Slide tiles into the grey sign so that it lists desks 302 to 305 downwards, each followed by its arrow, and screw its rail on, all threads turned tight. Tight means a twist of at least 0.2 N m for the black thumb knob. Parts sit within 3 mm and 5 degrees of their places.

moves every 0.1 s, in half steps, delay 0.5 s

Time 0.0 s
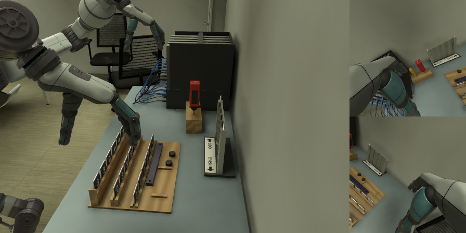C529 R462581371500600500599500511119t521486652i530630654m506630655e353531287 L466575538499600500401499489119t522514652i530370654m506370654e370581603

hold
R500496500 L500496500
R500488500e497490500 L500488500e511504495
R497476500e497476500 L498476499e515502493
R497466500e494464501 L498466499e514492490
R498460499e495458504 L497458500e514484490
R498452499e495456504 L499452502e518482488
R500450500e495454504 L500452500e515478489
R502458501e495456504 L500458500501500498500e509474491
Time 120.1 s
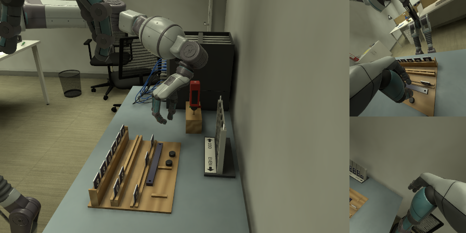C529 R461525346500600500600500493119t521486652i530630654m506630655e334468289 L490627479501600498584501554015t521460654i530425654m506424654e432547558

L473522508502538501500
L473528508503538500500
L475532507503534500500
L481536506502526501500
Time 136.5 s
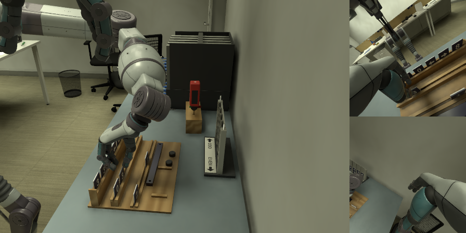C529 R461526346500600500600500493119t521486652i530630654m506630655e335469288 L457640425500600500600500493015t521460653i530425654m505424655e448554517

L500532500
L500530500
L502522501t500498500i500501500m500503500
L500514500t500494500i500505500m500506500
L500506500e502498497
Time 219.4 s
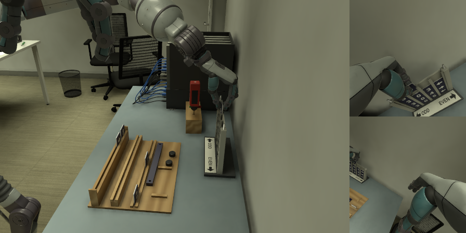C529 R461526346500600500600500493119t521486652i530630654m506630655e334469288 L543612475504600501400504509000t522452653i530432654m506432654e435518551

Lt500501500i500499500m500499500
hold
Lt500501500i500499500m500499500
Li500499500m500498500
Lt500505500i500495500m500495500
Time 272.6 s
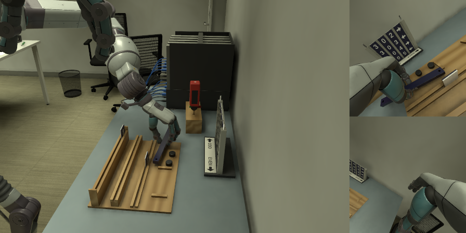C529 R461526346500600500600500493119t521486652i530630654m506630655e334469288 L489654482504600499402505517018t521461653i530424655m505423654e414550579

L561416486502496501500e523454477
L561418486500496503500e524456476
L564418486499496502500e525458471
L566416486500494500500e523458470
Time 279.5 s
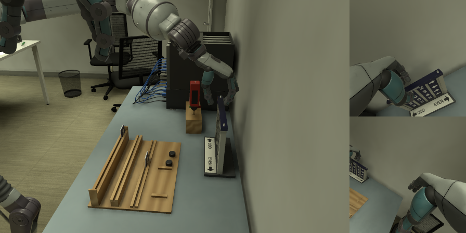C529 R461526346500600500600500494119t521486652i530630654m506630655e334469288 L537604470504600497400505505035t521469654i530415655m505414654e432526558

hold
Lt500505501i499494501m501505498
Lt500518502i497479502m501520484
Lt500530501i494465500m502531460
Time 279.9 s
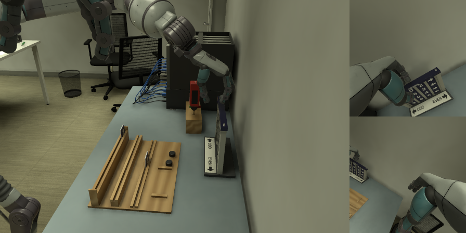C529 R461525346500600500600500494119t521486652i530630654m506630655e334468289 L535603471505600497400505505035t521469654i530415655m505414654e431524559

Lt500538498i493465497m502523453
Lt500529496m502510458
Li497489497m501503480
Lm501502492
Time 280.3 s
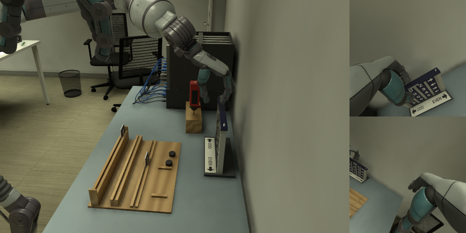C529 R461526346500600500600500493119t521486652i530630654m506630655e334468288 L535603471504600497400504505037t521471654i530411656m506417653e431525558

Lm500500496
Lt500494501i500502500
L498498499t500490501i500505501
L495498497t500488501i499507501
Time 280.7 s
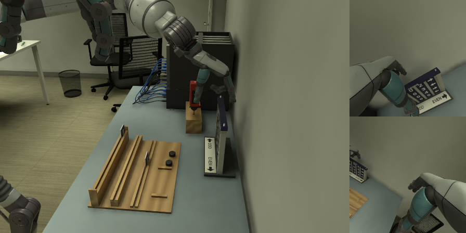C529 R461526346500600500600500493119t521486652i530630654m506630655e334468288 L535604471504600497400504505082t521511653i522373654m508445599e431525558

L489498495t500489501i499506500
L483500493502500501500t500489500i500506499
L475500490t500489500i500504498
L469500488t500488500
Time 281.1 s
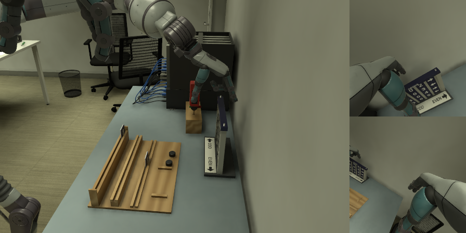C529 R461526346500600500600500493119t521486652i530630654m506630655e334468288 L535604471504600497400504505081t521510652i522374654m508446593e431525558

L462500485t500489500i500503499
L457502482502502501500t500489500i500506500
L452508478500502503500t500490500i500510500
L451516480t500491500i500511500e498498503
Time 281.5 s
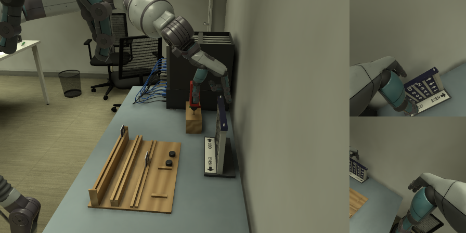C529 R461526346500600500600500493119t521486652i530630654m506630655e334468288 L532603469504600498400504505060t521496653i521387657m508445593e431524559

L452528481500500503500t500492500i500511500
L455536481t500493500i500511500
L459542481502502501500t500499500i501511500
L463546484502502501500t500498500i500505500
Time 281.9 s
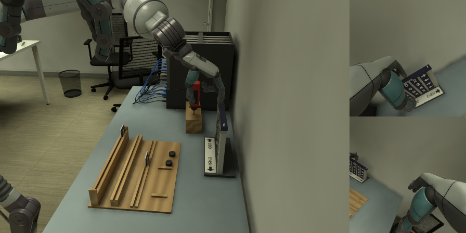C529 R461526346500600500600500493119t521486652i530630654m506630655e334468288 L524604466504600498400504506044t521483653i521392655m508445593e429525561

L466548486500502503500t500498500i500505500e505518496
L468552487m500500499e505518496
L470552487t501500500i500502500m500500499e507522490
L472552488502500501500t500499500i500503500
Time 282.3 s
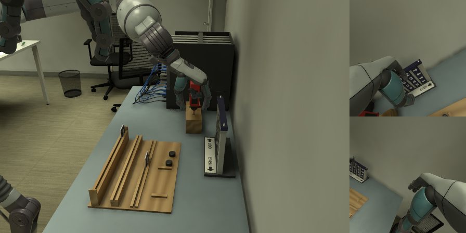C529 R461526346500600500600500493119t521486652i530630654m506630655e334468288 L514610462502600499400502506027t521473653i522406655m508446593e429527562

L472554488i500501500m500500501
L472558490m500500501
L475554490e505528493
L477552491e506524492
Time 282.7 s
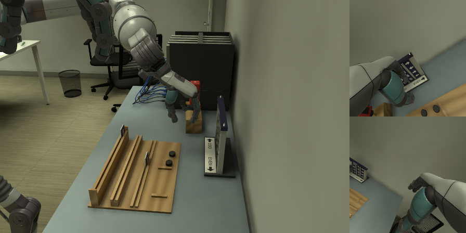C529 R461526346500600500600500493119t521486652i530630654m506630655e335469288 L507619459501600499400501507023t521472653i522411655m508446593e430530561

L480550491500502500500
L481548492
L486540495
L491536499
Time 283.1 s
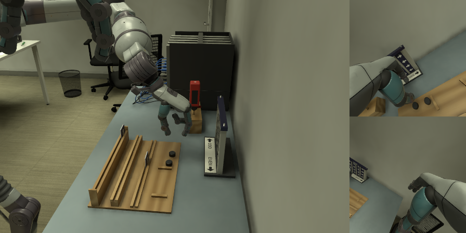C529 R461526346500600500600500493119t521486652i530630654m506630655e334468288 L500632456501600500400501507022t521471653i522413655m508446593e432538559

L496530499500500503500e504514491
L498522499e505504493
L501514498500500500500
L498510499
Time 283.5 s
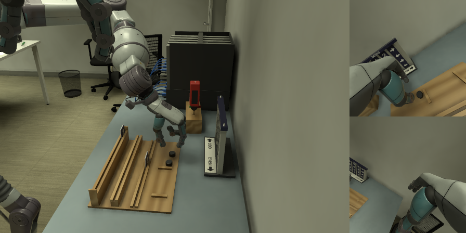C529 R461526346500600500600500493119t521486652i530630654m506630655e334468288 L496642454501600500400501508022t521471653i522413655m508446593e433543557

hold
L500502500
hold
hold
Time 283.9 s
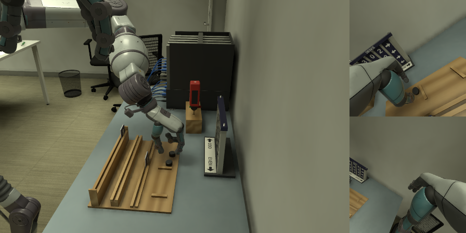C529 R461526346500600500600500493119t521486652i530630654m506630655e335468288 L495648454500600500400499508022t521471653i522413655m508446593e433546556

L498508496
L497518493
L497532493
L501538496e504520488
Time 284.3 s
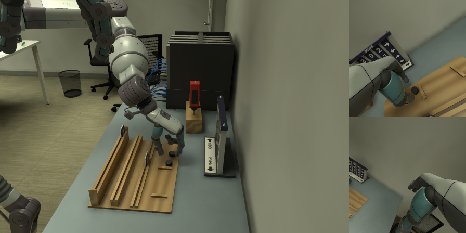C529 R461526346500600500600500493119t521486652i530630654m506630655e334468288 L495649454500600500400500508022t521471653i522413655m508446593e433547556

L501534498e502518490
L501524498e502514494
L500514500e501508498
L500504500e500502500
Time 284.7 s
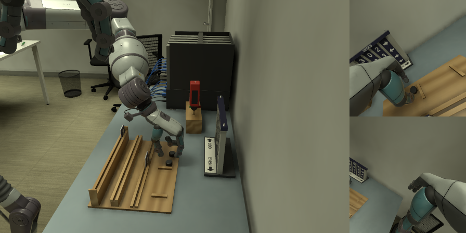C529 R461526346500600500600500493119t521486652i530630654m506630655e334468288 L495652453500600500400500508022t521471653i522413655m508446593e434549555

Le499500502
Lt500498500i500502500
L499502502t500495500i501506500
Lt500491500i501509500
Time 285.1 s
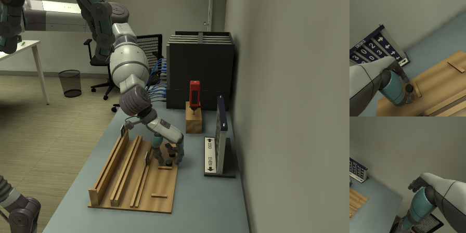C529 R461526346500600500600500493119t521486652i530630654m506630655e335468288 L495658453500600500400500508022t521471653i522413655m508446593e434552553

Lt500490500i501506500
Lt500496500i501506500
Lt500500499i500502499
Lt500498498i500506498m500500498
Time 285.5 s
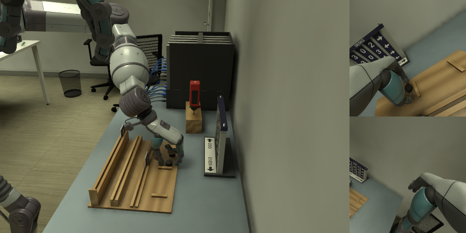C529 R461526346500600500600500493119t521486652i530630654m506630655e334468288 L495659453500600500400500508021t521470653i522414655m508446593e434552553

Lt501492498i501508498m500501496
Lt501490498i501509498
Li501508498m500500496
Lm500500496
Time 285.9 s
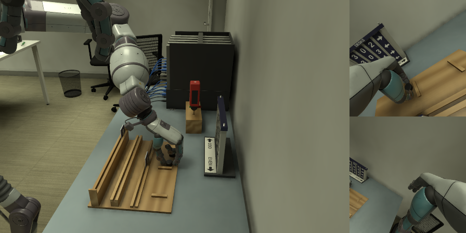C529 R461526346500600500600500493119t521486652i530630654m506630655e334468288 L495659453500600500400500508010t521463654i523419655m508446593e434552553

Lm500500496
Lm500500496
L500498500
L500492500i501509498m500500496
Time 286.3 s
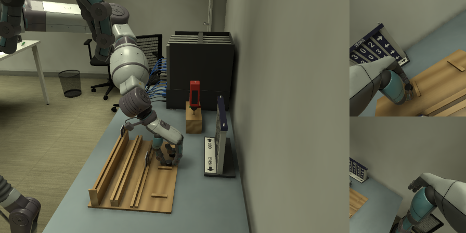C529 R461526346500600500600500493119t521486652i530630654m506630655e334468288 L495659453500600500400500508009t522463653i523422655m509446589e434552553

L500480500
L501464498m500500496e500478503
L506450499e500466507
L518432495500504500500m500499498e501456506
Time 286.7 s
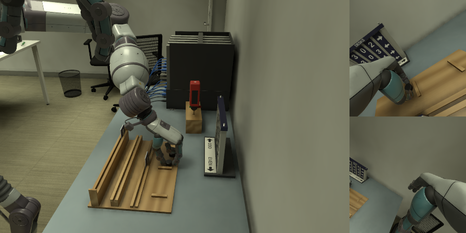C529 R461526346500600500600500493119t521486652i530630654m506630655e334468288 L495659453500600500400500508009t522463653i523422655m509446584e434552553

L532422493500510500500e502450504
L545412488500516500500e503442500
L552412488499518502500e503444495
L556410486499518502500e503444495
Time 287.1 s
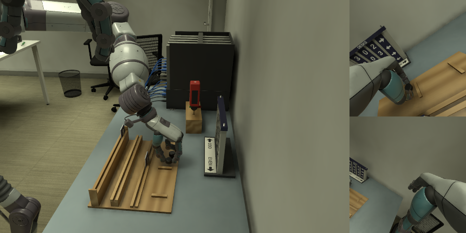C529 R461526346500600500600500493119t521486652i530630654m506630655e334468288 L495653453500600500400500508009t522463653i523422655m509446580e434548554

L556414486500518500500e505448489
L558414484500518500500e506450485
L562410485500520500500e505452482
L562418485500520500500e508460479
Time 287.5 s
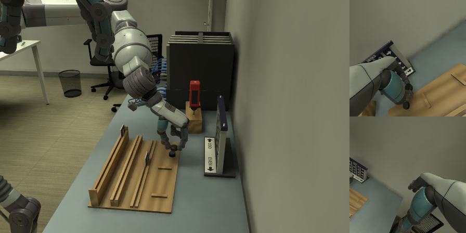C529 R461526346500600500600500493119t521486652i530630654m506630655e334468288 L503636451500600500401500517010t522463653i523422655m509445579e435537554

L566420483500522500500e509468477
L574434481500524500500e514478466
L580448480498526499500
L573480483498524499500
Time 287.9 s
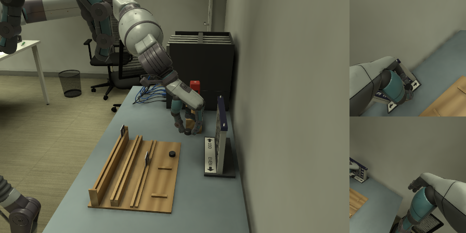C529 R461525346500600500600500493119t521486652i530630654m506630655e334468288 L515617448500600500405500530010t522463653i523422655m509445579e436526551

L558516487500518500500
L535530493501510498500
L514526498500504497500
L500518500
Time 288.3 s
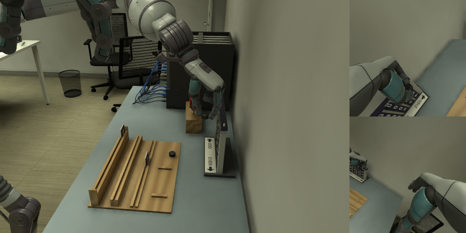C529 R460526346500600500600500493119t521486652i530630654m506630655e335468288 L528603444499600500410499544010t522463653i523422655m509445579e438521546

hold
hold
L500502500
L501504498
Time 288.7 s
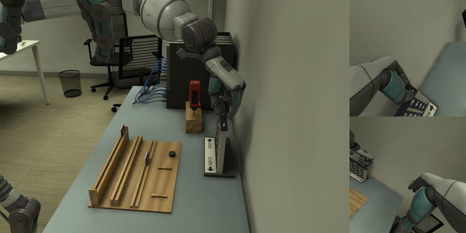C529 R461526346500600500600500493119t521486652i530630654m506630655e334468289 L540603441499600500417499556010t522463653i523422655m509445579e442526538

hold
hold
hold
L499498502
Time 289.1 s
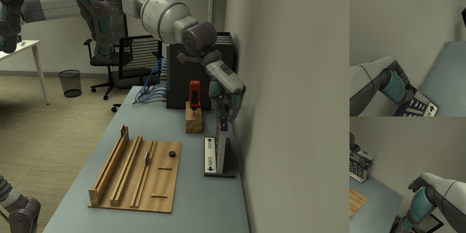C529 R460525346500600500600500493119t521486652i530630654m506630655e334468288 L540605441500600500417500556010t522463653i523422655m509445579e442528538

hold
hold
hold
L498504499
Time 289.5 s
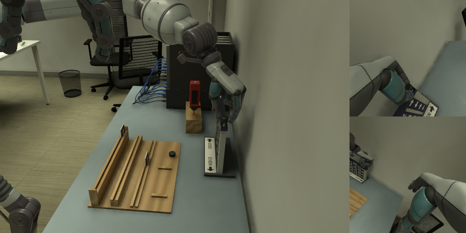C529 R461526346500600500600500493119t521486652i530630654m506630655e334468288 L541605441500600500417500556010t522463653i523422655m509445579e442528538

L498508499
L500510500
L501508498e503496495
L501506498
L500506500
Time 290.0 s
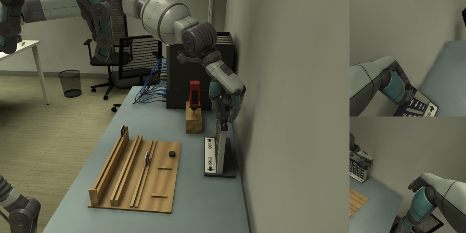C529 R461526346500600500600500493119t521486652i530630654m506630655e334468288 L541605441500600500417500556010t522463653i523422655m509445579e442528539

L502504501
L499508502
hold
L500506500
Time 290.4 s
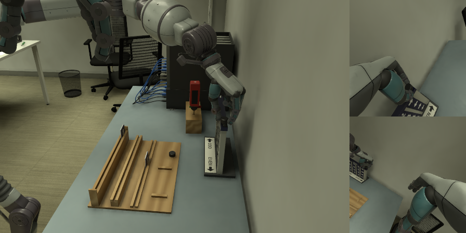C529 R461526346500600500600500493119t521486652i530630654m506630655e335469288 L540607441500600500417500556010t522463653i523422655m509445579e443528538

hold
hold
L500500500
L500494500
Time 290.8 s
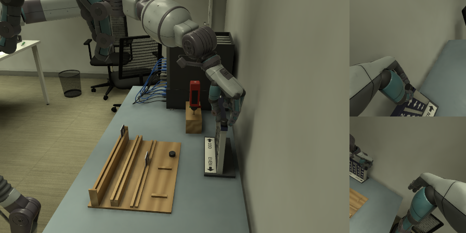C529 R461526346500600500600500493119t521486652i530630654m506630655e334469288 L541608441500600500417501556010t521463653i523422655m509445579e443528538

L500494500
hold
hold
hold
Lt501496499i501505499
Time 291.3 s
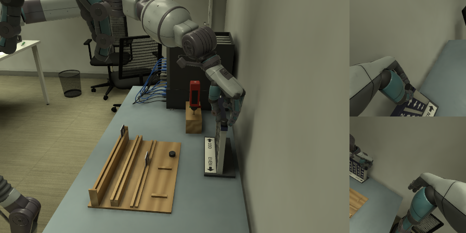C529 R461526346500600500600500493119t521486652i530630654m506630655e334469288 L541608441500600500417500556010t521463653i523422655m509445579e443528538

Lt500501500i500501500
Li500499500
hold
L500502500t500501500i500499500
Li500499500
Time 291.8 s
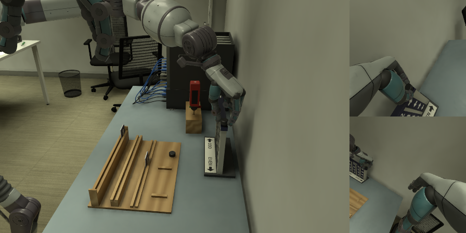C529 R461526346500600500600500493119t521486652i530630654m506630655e334469288 L541608441500600500417500556010t521463653i523422655m509445579e443528538

Lt500505500i499495500m500500501
Lt500507500i499492500m500501507
Lt500505500i499494500m500502509
Lm500501509
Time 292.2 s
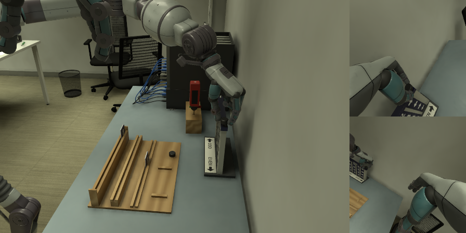C529 R461526346500600500600500493119t521486652i530630654m506630655e334469288 L541607441500600500417500556012t521465653i523420655m509445579e443528538

Lm500500506
Lm500498504
Lm500500503
Lm500499502
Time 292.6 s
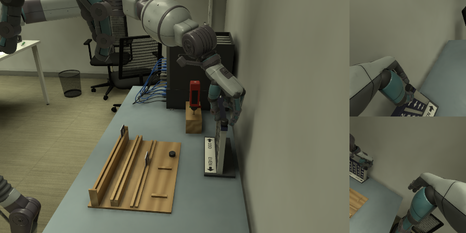C529 R461526346500600500600500493119t521486652i530630654m506630655e334469288 L540608441500600500417500556018t521469653i523416655m509445581e443528538

L500494500m500500502
L500486500
L499472502
L496458502
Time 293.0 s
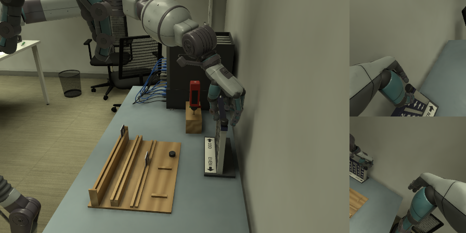C529 R461526346500600500600500493119t521486652i530630654m506630655e334469288 L541608441500600500417500556022t521471653i522413655m509446590e443528538

L478456514e487470522
L448472532e470468553
L431502547
L426540550
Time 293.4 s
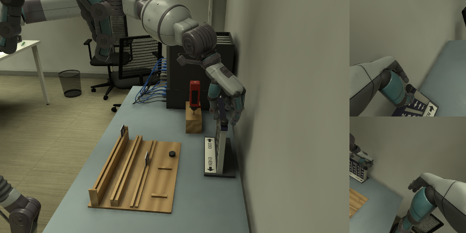C529 R461526346500600500600500493119t521486652i530630654m506630655e334469288 L541606441500600500417500556022t521471653i522413655m509446593e443528538

L431564547500502503500
L437574544e470522553
L441580539e472524546
L443580536e475534543
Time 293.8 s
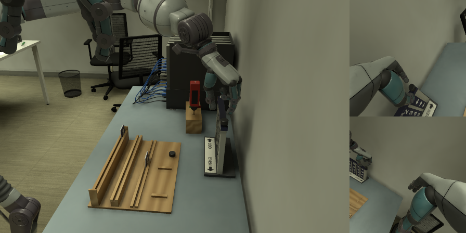C529 R461526345500600500600500493119t521486652i530630654m506630655e334468288 L535598444501600500417501556022t521471653i522413655m509446593e439522544

L443582536e475538539
L443584536e475540536
L449582535e474538533
L450590533e478544528
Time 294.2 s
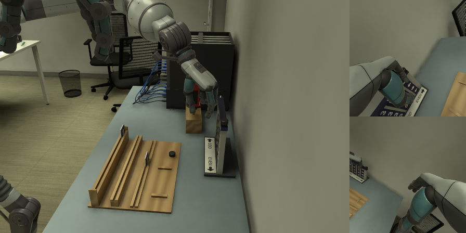C529 R461526346500600500600500494119t521486652i530630654m506630655e334468288 L519612456500600500417500556022t521471653i522413655m509446593e430527560

L460580526e482542522
L473568518e488538514
L486550510e495528504
L493534503e500518497
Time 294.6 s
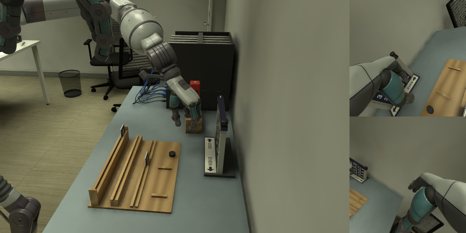C529 R461525346500600500600500494119t521486652i530630654m506630655e334468288 L507629463500600500417500556022t521471653i522413655m509446593e425535568

L498520499
L500510500
hold
hold
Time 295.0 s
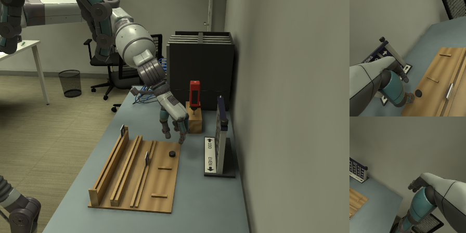C529 R461526346500600500600500493119t521486652i530630654m506630655e334469288 L499644468500600500417500556022t521471653i522413655m509446593e422542572

hold
L498508496
L496518492
L496530492
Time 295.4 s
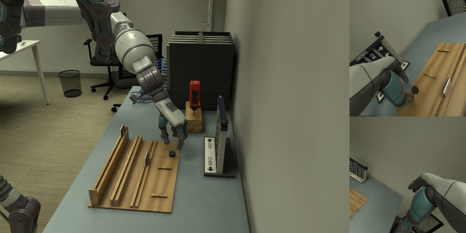C529 R461526346500600500600500493119t521486652i530630654m506630655e334468288 L498649468500600500417500557022t521471653i522413655m509446593e422545571

L497536493
L498534496
L497526500
L500512503
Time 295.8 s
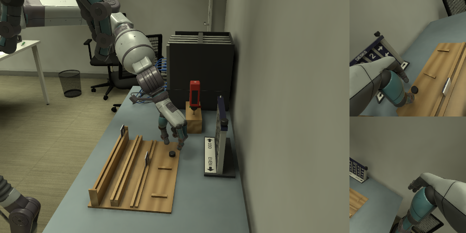C529 R461526346500600500600500493119t521486652i530630654m506630655e334468288 L498651468499600500417500556022t521471653i522413655m509446593e422546571

hold
L500500500
Lt500498500i500504500
Lt500495500i501507500
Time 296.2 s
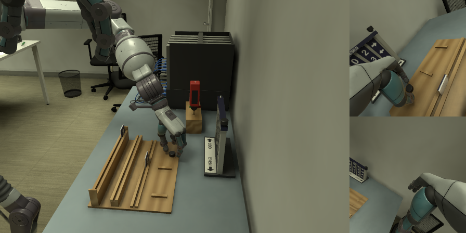C529 R461526346500600500600500493119t521486652i530630654m506630655e334468288 L498658467499600500418500557022t521471653i522413655m509446593e423551569

Lt500492500i501507500
Lt500490500i501507500
Lt500496500i501506500
Lt500501500i500503500
Lt501498499i501506498m500500499
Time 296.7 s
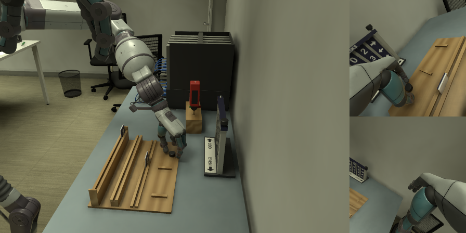C529 R461526346500600500600500493119t521486652i530630654m506630655e334468288 L498658467500600500417500556021t521471653i522413655m509446593e423551569

Lt501493498i501508497m500500496
Lt501489497i501509497
Lm500500496
Lm500500496
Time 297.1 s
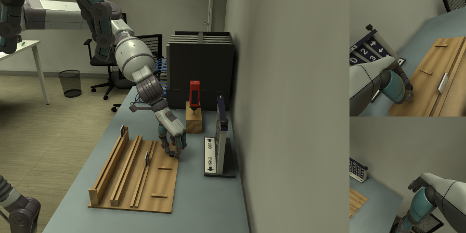C529 R461526346500600500600500493119t521486652i530630654m506630655e334468288 L498658467500600500417500556010t521463654i523420656m509446593e423551569

Lt501491498m500500496
Lm500500496
hold
Lm500500496
